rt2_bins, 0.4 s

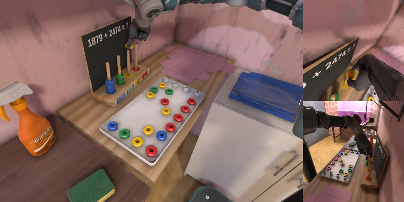R 672 -26 184, 31 20 -93, 55 -83 0, 17, tips 15 24 124, 15 67 125, 7 45 63, -10 43 56, -22 42 51. Camera 170 425 457, 48 -59 -65, -74 -67 6

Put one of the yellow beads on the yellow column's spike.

0 131 133 126 128 128 128 249 128 128 128 128 128 128 128 128 128 128 128 128 128 128 128
